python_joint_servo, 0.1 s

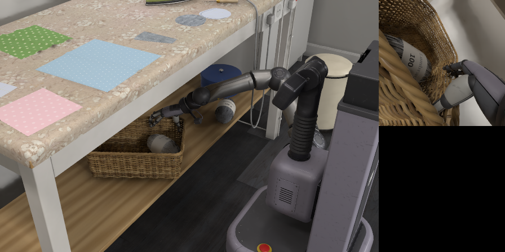R joints 130 38 51 97 91 26 -155, 606 -57 96, 31 4 -95, 76 59 28, 81, tips 14 -18 100, 17 93 103, 4 96 102, -10 97 98. Torso joints 103. Camera -253 1091 1060, 45 -70 -56, -84 -54 0
arm.servo_j([2.268, 0.662, 0.885, 1.688, 1.585, 0.462, -2.711])
arm.gripper.move(0.081)
arm.move_thumb(0.014, -0.018, 0.100)
arm.move_index(0.017, 0.093, 0.103)
arm.move_middle(0.004, 0.096, 0.102)
arm.move_ring(-0.010, 0.097, 0.098)
torso.move(0.103)

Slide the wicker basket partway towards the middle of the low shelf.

arm.servo_j([2.246, 0.693, 0.899, 1.651, 1.645, 0.467, -2.821])
arm.move_thumb(0.009, -0.020, 0.098)
arm.move_index(0.017, 0.096, 0.100)
arm.move_middle(0.004, 0.097, 0.102)
arm.move_ring(-0.010, 0.097, 0.099)
